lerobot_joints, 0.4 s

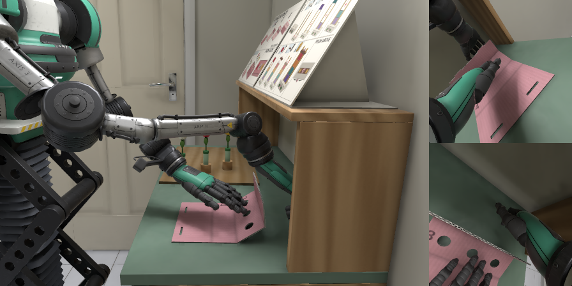R joints 48 11 -46 58 21 -64 34, 615 -93 802, -15 0 -99, 99 0 -15, 0, tips 64 96 80, 23 80 105, 4 84 111, -13 78 106, -32 69 91. L joints 21 15 -58 92 -13 -50 49, 455 -58 767, 22 -8 -97, -91 34 -23, 26, tips 56 -104 74, 27 -143 97, 5 -147 109, -17 -144 99, -39 -123 85. Torso joints 314. Base. Camera 504 -777 1136, -4 97 -24, 100 4 1
{"right_j1.pos": 48.4, "right_j2.pos": 10.8, "right_j3.pos": -46.0, "right_j4.pos": 58.0, "right_j5.pos": 21.2, "right_j6.pos": -63.8, "right_j7.pos": 33.9, "right_grip.pos": 0, "right_thumb_x.pos": 63.9, "right_thumb_y.pos": 95.9, "right_thumb_z.pos": 79.9, "right_index_x.pos": 23.5, "right_index_y.pos": 79.8, "right_index_z.pos": 104.8, "right_middle_x.pos": 4.4, "right_middle_y.pos": 84.1, "right_middle_z.pos": 110.7, "right_ring_x.pos": -13.4, "right_ring_y.pos": 78.3, "right_ring_z.pos": 105.8, "right_little_x.pos": -31.7, "right_little_y.pos": 68.6, "right_little_z.pos": 91.1, "left_j1.pos": 21.4, "left_j2.pos": 15.3, "left_j3.pos": -58.5, "left_j4.pos": 92.0, "left_j5.pos": -12.6, "left_j6.pos": -50.3, "left_j7.pos": 49.5, "left_grip.pos": 27, "left_thumb_x.pos": 55.9, "left_thumb_y.pos": -104.0, "left_thumb_z.pos": 74.2, "left_index_x.pos": 26.8, "left_index_y.pos": -143.0, "left_index_z.pos": 97.5, "left_middle_x.pos": 4.5, "left_middle_y.pos": -147.2, "left_middle_z.pos": 108.9, "left_ring_x.pos": -16.9, "left_ring_y.pos": -143.7, "left_ring_z.pos": 98.8, "left_little_x.pos": -39.5, "left_little_y.pos": -122.6, "left_little_z.pos": 84.9, "t1.pos": 313.8, "forward.pos": 0.0, "left.pos": 0.0, "turn_left.pos": 0.0}

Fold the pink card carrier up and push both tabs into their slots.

{"right_j1.pos": 48.4, "right_j2.pos": 10.9, "right_j3.pos": -45.9, "right_j4.pos": 58.1, "right_j5.pos": 21.3, "right_j6.pos": -63.9, "right_j7.pos": 33.9, "right_grip.pos": 0, "right_thumb_x.pos": 64.0, "right_thumb_y.pos": 95.8, "right_thumb_z.pos": 79.9, "right_index_x.pos": 23.5, "right_index_y.pos": 79.6, "right_index_z.pos": 104.9, "right_middle_x.pos": 4.4, "right_middle_y.pos": 84.0, "right_middle_z.pos": 110.6, "right_ring_x.pos": -13.4, "right_ring_y.pos": 78.1, "right_ring_z.pos": 105.3, "right_little_x.pos": -32.0, "right_little_y.pos": 68.1, "right_little_z.pos": 91.3, "left_j1.pos": 6.6, "left_j2.pos": 19.8, "left_j3.pos": -61.2, "left_j4.pos": 100.5, "left_j5.pos": -36.8, "left_j6.pos": -46.6, "left_j7.pos": 63.4, "left_grip.pos": 30, "left_thumb_x.pos": 56.0, "left_thumb_y.pos": -103.6, "left_thumb_z.pos": 74.3, "left_index_x.pos": 26.7, "left_index_y.pos": -142.8, "left_index_z.pos": 97.6, "left_middle_x.pos": 4.6, "left_middle_y.pos": -153.0, "left_middle_z.pos": 102.0, "left_ring_x.pos": -17.1, "left_ring_y.pos": -144.2, "left_ring_z.pos": 98.1, "left_little_x.pos": -39.4, "left_little_y.pos": -122.6, "left_little_z.pos": 84.9, "t1.pos": 313.7, "forward.pos": 0.1, "left.pos": -0.2, "turn_left.pos": 0.0}
